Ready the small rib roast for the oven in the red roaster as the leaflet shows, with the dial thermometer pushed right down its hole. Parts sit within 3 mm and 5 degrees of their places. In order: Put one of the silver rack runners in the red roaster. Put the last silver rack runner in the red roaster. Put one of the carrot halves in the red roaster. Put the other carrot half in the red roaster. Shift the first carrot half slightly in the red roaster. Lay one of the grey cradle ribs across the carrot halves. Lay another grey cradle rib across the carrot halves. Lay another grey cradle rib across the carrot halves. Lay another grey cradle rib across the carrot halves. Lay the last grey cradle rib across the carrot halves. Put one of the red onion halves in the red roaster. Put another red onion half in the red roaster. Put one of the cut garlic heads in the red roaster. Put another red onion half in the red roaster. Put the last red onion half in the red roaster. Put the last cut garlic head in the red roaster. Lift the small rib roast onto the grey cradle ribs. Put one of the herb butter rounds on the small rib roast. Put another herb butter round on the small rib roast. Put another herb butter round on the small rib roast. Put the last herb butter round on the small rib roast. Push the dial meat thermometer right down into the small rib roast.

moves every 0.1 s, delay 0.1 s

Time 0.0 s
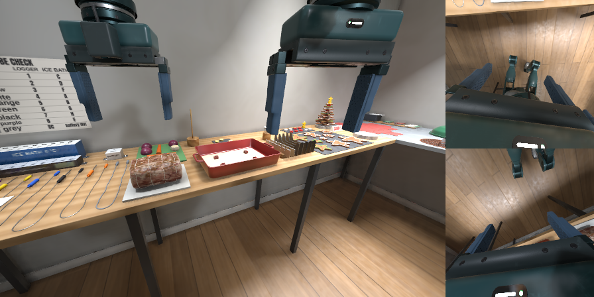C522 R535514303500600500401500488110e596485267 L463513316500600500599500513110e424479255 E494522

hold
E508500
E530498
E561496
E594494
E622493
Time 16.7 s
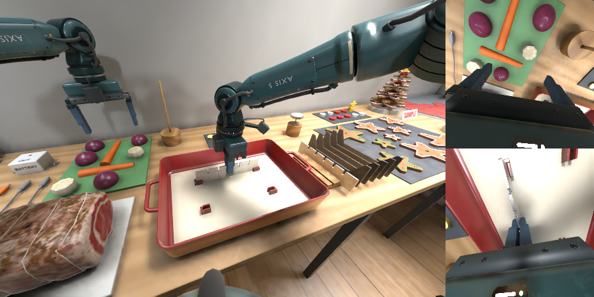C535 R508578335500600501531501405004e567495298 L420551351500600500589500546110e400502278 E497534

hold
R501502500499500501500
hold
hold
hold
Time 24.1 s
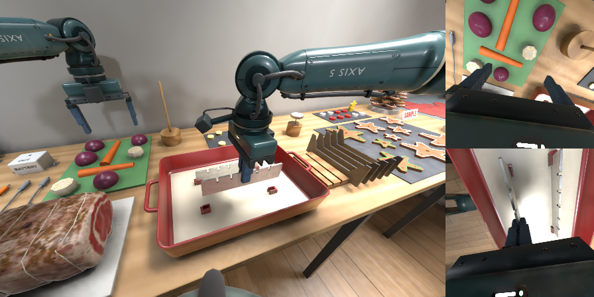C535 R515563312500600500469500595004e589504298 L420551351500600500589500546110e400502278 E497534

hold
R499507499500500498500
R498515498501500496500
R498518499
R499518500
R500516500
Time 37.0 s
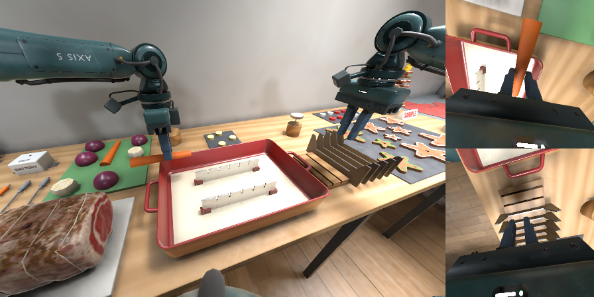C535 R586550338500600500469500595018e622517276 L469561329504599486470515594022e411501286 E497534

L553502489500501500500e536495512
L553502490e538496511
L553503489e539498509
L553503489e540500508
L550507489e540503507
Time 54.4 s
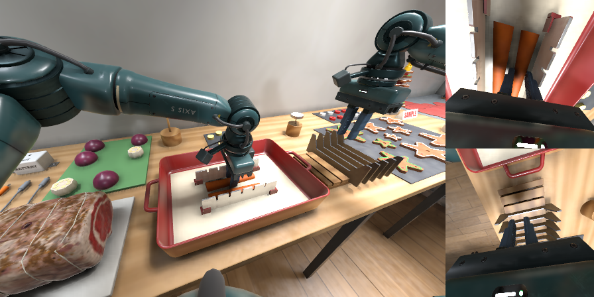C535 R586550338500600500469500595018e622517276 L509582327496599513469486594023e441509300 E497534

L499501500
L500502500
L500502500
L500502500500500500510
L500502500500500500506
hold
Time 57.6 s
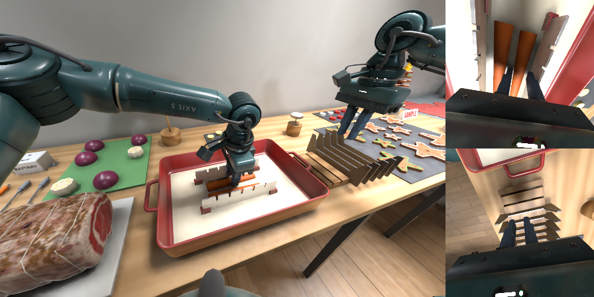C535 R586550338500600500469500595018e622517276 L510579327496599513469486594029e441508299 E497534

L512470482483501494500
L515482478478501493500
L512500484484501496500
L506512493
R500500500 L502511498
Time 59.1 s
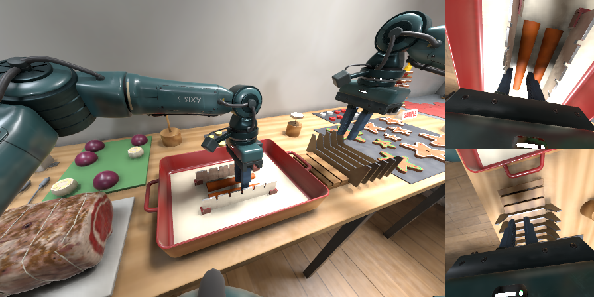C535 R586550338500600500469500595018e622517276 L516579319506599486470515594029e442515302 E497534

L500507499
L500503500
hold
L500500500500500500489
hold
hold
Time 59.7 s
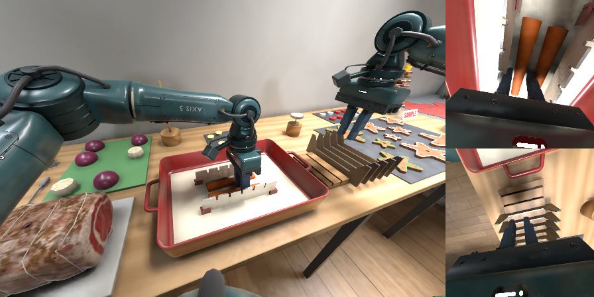C535 R586550338500600500469500595018e622517276 L516583319506599486470515594029e442517303 E497534

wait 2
L501499500500500500495
L501498500
L502498500
hold
L501501501
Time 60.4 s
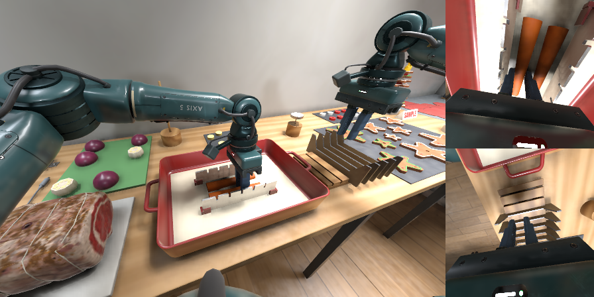C535 R586550338500600500469500595018e622517276 L516582319506599486470515594022e443516303 E497534

L500502501
L500502500
L500501500500500500510
L500501500500500500507
hold
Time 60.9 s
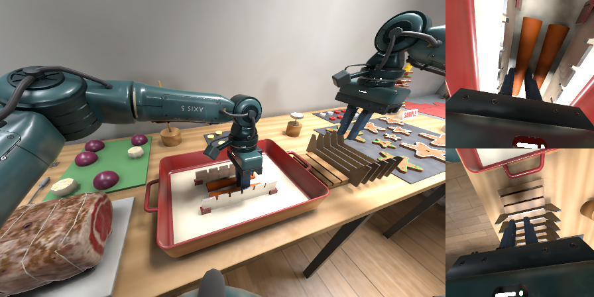C535 R586550338500600500469500595018e622517276 L516583319506599486470515594024e443517303 E497534

hold
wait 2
R501500501500506500504 L500492500
R501501502500513500500 L499481500
R501501502500521500500 L496466500
R502502503500527500500e499496499 L491457500
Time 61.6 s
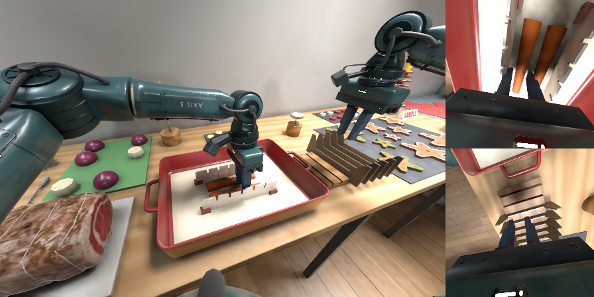C535 R587550339500600500481500598022e622517276 L516577319505599486470515594029e442513302 E497534

R502502503499531500500 L479457502501500500500
R502502503500532500500 L466464503502500501500
R502503503500532500500 L456475504502500501500e463486487
R502503503500532500500 L450485505502500501500e459491486
R502503503500532500500 L447492505502500501500
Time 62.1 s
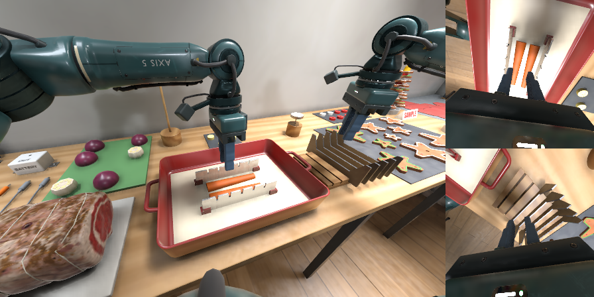C535 R588551340500600500532500595022e621516276 L503559321505599488470513595029e431506297 E497534

R502504503500532500500 L447494505502500501500
R502505502500532500500 L447494505502500501500
R502505502500532500500 L446494506502500502500
R501505502500531501500e500497499 L447494505502500502500e465503479
R502507503500530501500 L447494505502500501500e467504478
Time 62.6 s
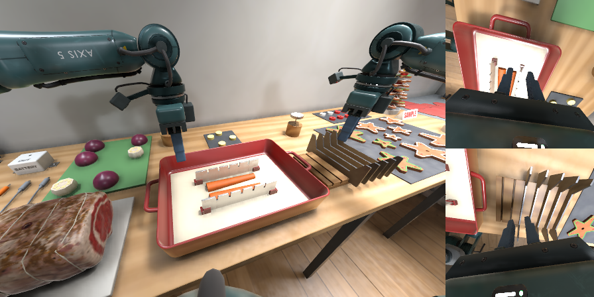C535 R589554342500600500583500555022e621516276 L471555324503600493470508595029e404507286 E497534

R503517503500522500500 L447494505502500501500e469506478
R503527504500512500500 L447495506502500501500e471508478
R502528503 L447495506502500502500e474508478
R501523502500501500500 L447494505502500502500e476509478
R500513500 L449494504502500501500e479509479
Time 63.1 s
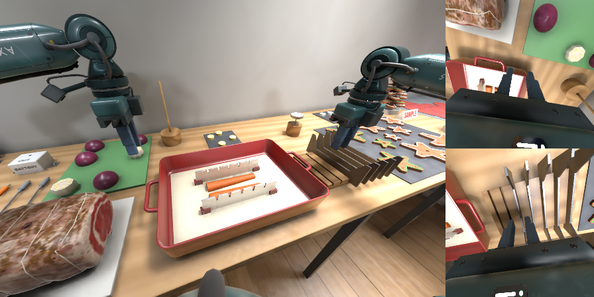C535 R590563343500600500595500531022e622519276 L445552326502600497469504595029e391510276 E497534

R500505500 L451494505502500501500e482508481
R500501500 L461496504502500501500
L473497503
L486499502
hold
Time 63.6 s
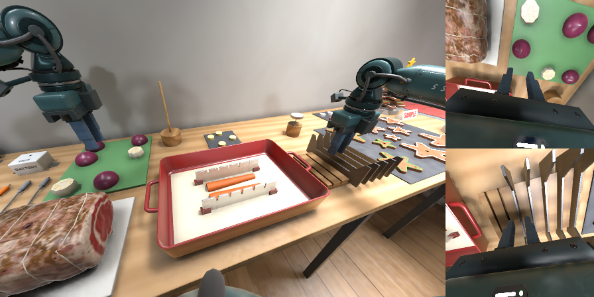C535 R590567343500600500595500531022e623520276 L423550328501600500470500595029e383515267 E497534

L500500500
hold
R500501500 L500500500
R500505500
R500511499499499499500
R500517499
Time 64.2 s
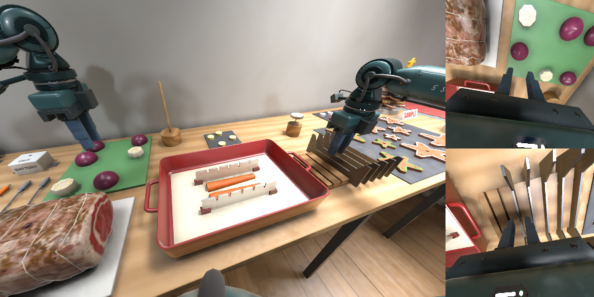C535 R590568343500600500595500531022e623521276 L421550328500600500470500595029e383515267 E497534

R500521500
R501518500
R500513500
R500506500
hold
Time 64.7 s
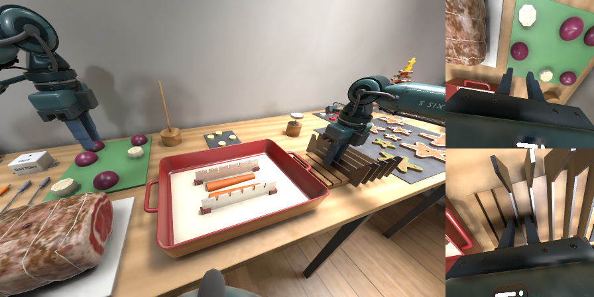C535 R590577343501600499595499532022e624523276 L421550328500600500470500595029e383515267 E497534

R500500500
R500500500500500500478
hold
hold
hold
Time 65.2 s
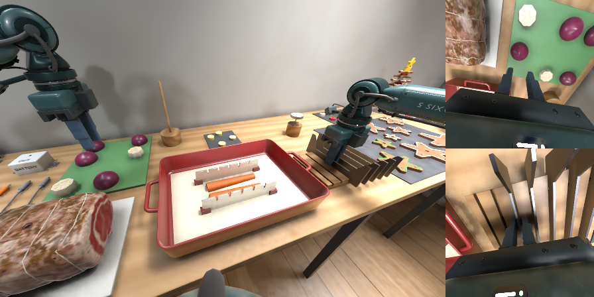C535 R590577343501600499595499532004e624523276 L422550328500600500470500595029e383515267 E497534

hold
hold
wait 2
R500491500
R499480500
R496465500
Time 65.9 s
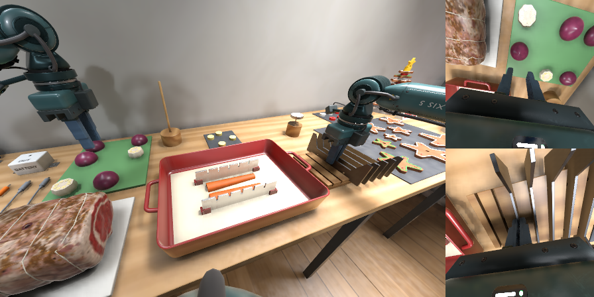C535 R590573343501600499595500531003e623522276 L421550328500600500470500595029e383515267 E497534

R490458498
R475465493
R459480488e488484508
R450493487e486485510
R448500486e485488513
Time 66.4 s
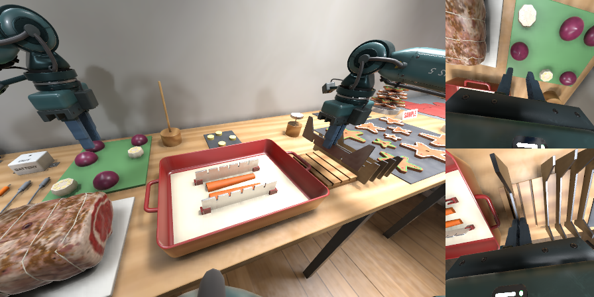C535 R577559340501600500595499531003e620516278 L421550328500600500470500595029e383515267 E497534

R447502486e483489515
R447503486e480489516
R447503486e477489517
R447502486e474487517
R447502486
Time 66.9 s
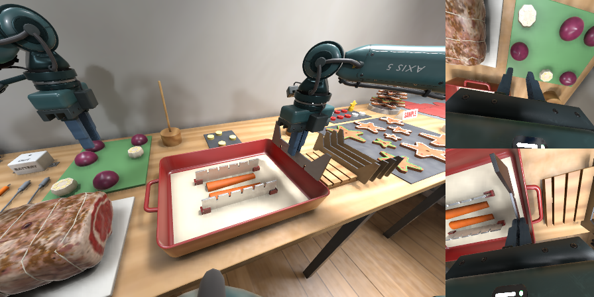C535 R549560332501600500595499531003e609509286 L421550328500600500470500595029e383515267 E497534

R447503486500500501500
R447503486
R447502486
R447502486
R447502486e457490512
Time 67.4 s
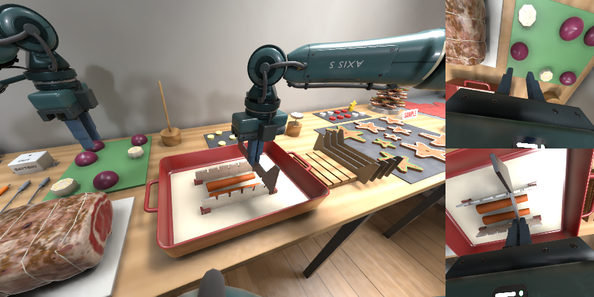C535 R520561325501600500595499531003e591504296 L422550328500600500470500595029e383515267 E497534

R448503486e456491510
R452503487e458495508
R466508491e470500507
R481512495e484503505
R493510498
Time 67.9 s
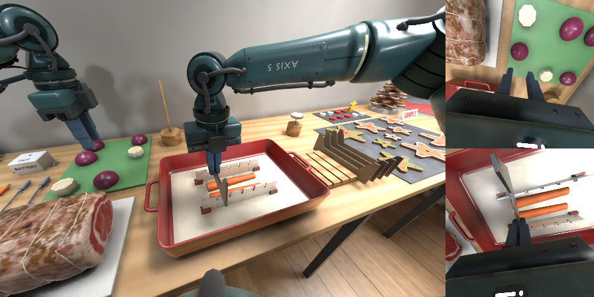C535 R497564319501600500595499531003e570500301 L422550328500600500470500595029e383515267 E497534

hold
R500501500
hold
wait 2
R501505500500501500500
R501511500
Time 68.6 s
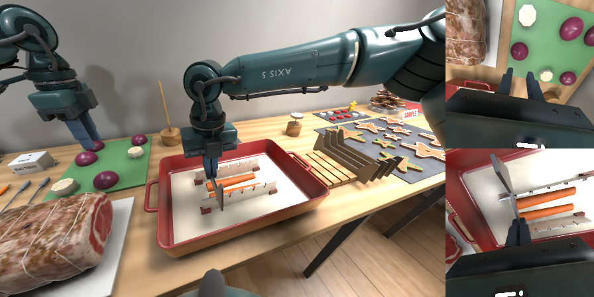C535 R496566318500600500595500531003e568501302 L422550328500600500470500595029e383515267 E497534

R501514500
R500513500
R500512500
R500511500
R500507500
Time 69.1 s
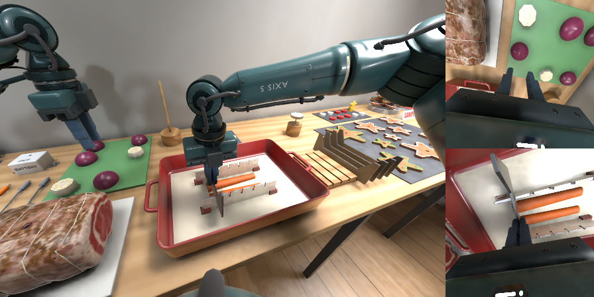C535 R496573319500600500595500531003e568504304 L422550328500600500470500595029e383515267 E497534

hold
hold
R500502500500500500515
hold
hold
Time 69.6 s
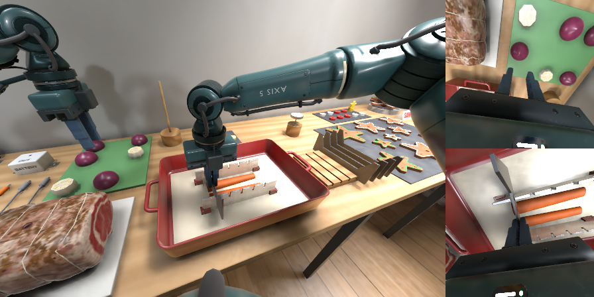C535 R496575319500600500595500531008e568504304 L422550328500600500470500595029e383515267 E497534

hold
hold
hold
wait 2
R500490500500500500504
R502480501
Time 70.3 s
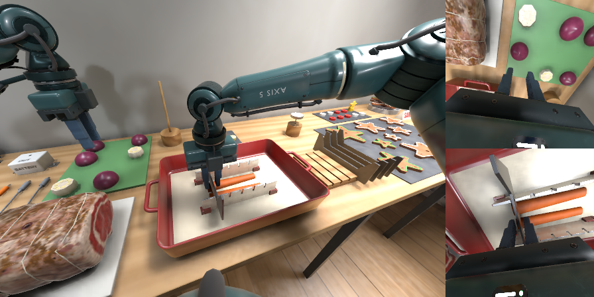C535 R496575318500600500595500531018e568505304 L422550328500600500470500595029e383515267 E497534

R513474504
R526474507
R540483511
R549494513e542502488
R554499515e544505486
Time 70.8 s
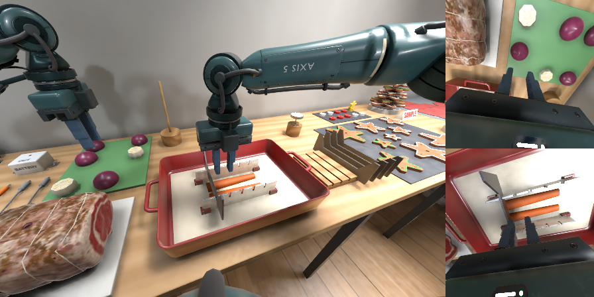C535 R506564321500600500595500531022e578502300 L422550328500600500470500595029e383515267 E497534

R554500514
R554500514
R554500515
R553500515
R553500515e532511480
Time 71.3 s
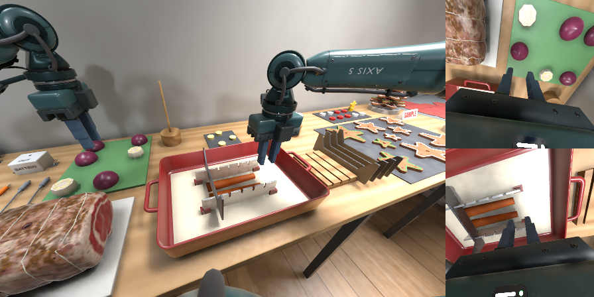C535 R535563329500600500595500531022e601507292 L422550328500600500470500595029e383515267 E497534

R554500515501500500500e528511480
R553499515e525512481
R554499515e522512483
R554500515e519512484
R554500514e516511486
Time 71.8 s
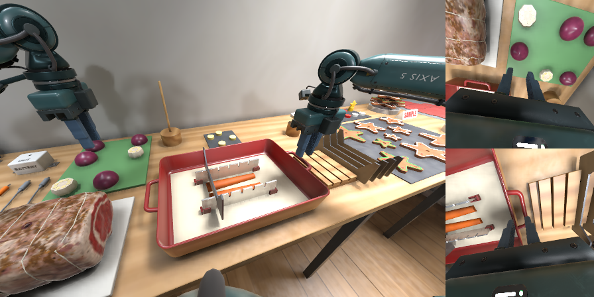C535 R564563337499600500595501531022e616513282 L422550328500600500470500595029e383515267 E497534

R553500514e513510488
R553500515e510508490
R549502514
R536506510
R520511505
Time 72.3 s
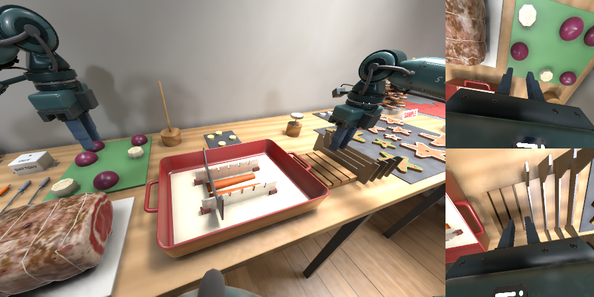C535 R592564344499600500595501531022e622519276 L421550328500600500470500595029e383515267 E497534

R508509502
R502505501
hold
hold
hold
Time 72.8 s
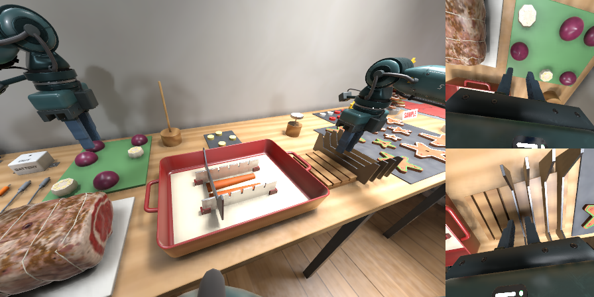C535 R598567345500600500595500531022e623521276 L421550328500600500470500595029e383515267 E497534

hold
R500505500500499499500
R499511500
R500517500
R500520500
R500519500
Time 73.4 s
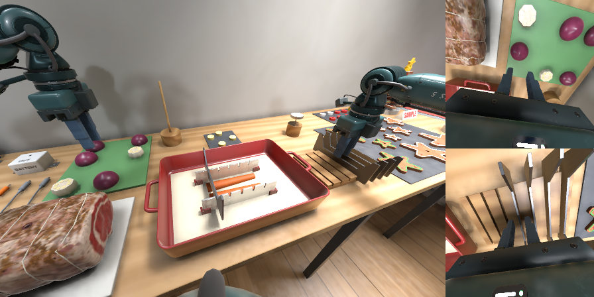C535 R598572346501600500595499531022e624522276 L422550328500600500470500595029e383515267 E497534

R500513500
R500506500
hold
hold
R500500500500500500478
hold
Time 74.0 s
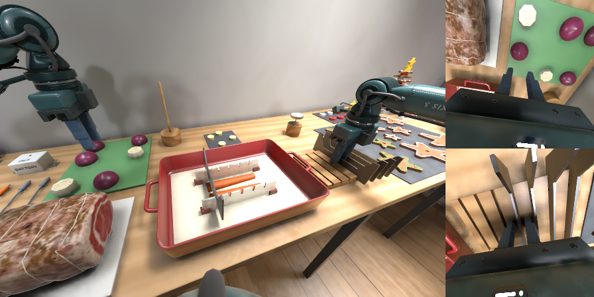C535 R598577345501600500595499531022e624524276 L422550328500600500470500595029e383515267 E497534

hold
hold
hold
hold
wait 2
R500490500
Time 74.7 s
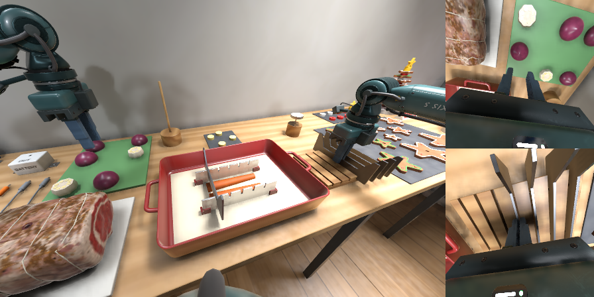C535 R598577345501600500595499531003e624524276 L422550328500600500470500595029e383515267 E497534

R499479500
R495465499
R489457497e492481503
R475461493
R461471490
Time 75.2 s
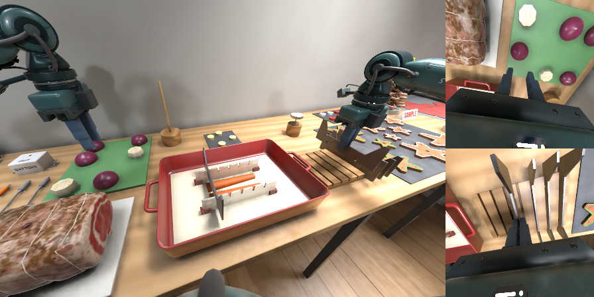C535 R594562345501600500595499531003e623519276 L421550328500600500470500595029e383515267 E497534

R453486488
R449496486
R447503485
R447504486e483488513
R446504486e480486515
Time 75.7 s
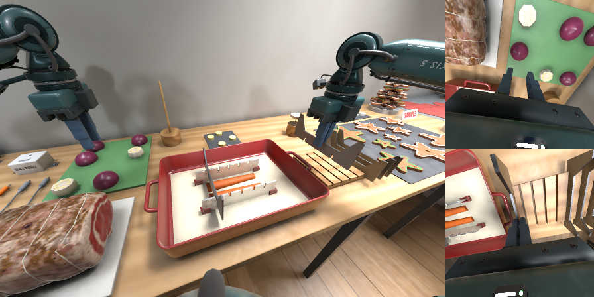C535 R568557338501600500595499531003e617513281 L422550328500600500470500595029e383515267 E497534

R447504486e478487516
R447505486499500501500e476489517
R447504486e472489518
R447504487e469489518
R447504487
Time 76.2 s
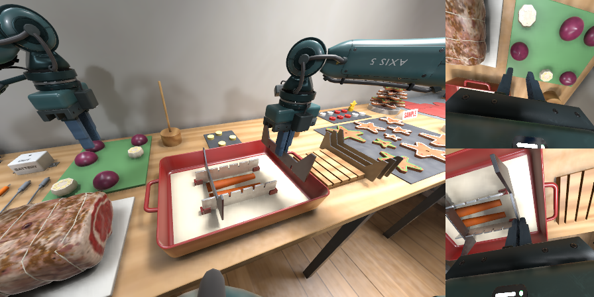C535 R539559331501600500595499531003e604506289 L422550328500600500470500595029e383515267 E497534

R447504486
R448504486
R448504486
R451505487500500501500
R466509491
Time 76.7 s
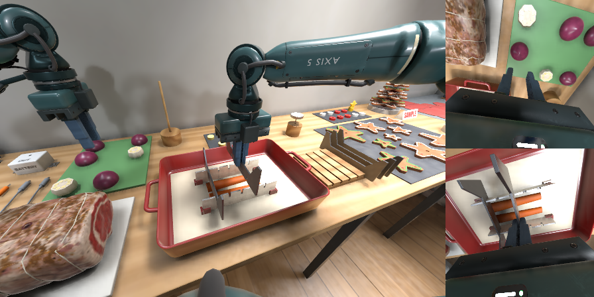C535 R511561323501600500595499531003e584502298 L422550328500600500470500595029e383515267 E497534

R482512496e485500504
R494510499
R498504499
hold
R500500500
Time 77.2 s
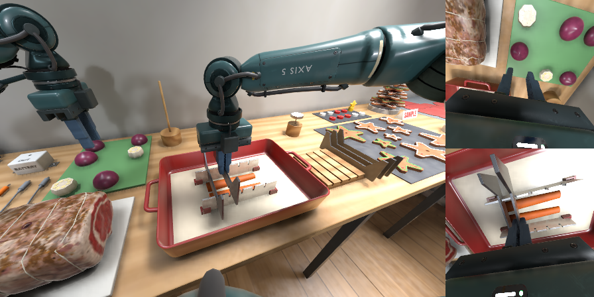C535 R504565321500600500595500531003e575501301 L421550328500600500470500595029e383515267 E497534

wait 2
R501506499501500500500
R501512499
R501515499
R500515499
R500514500
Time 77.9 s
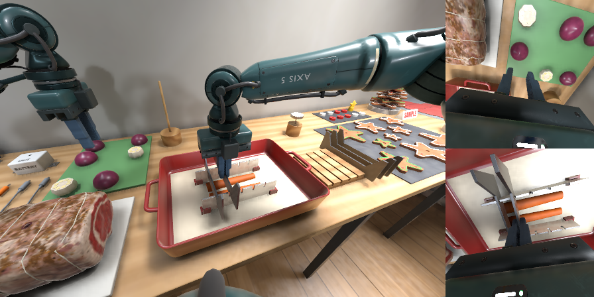C535 R504570321500600501595500531003e575503302 L422550328500600500470500595029e383515267 E497534

R500512500
R500507500
hold
hold
R500502500500500500515
hold
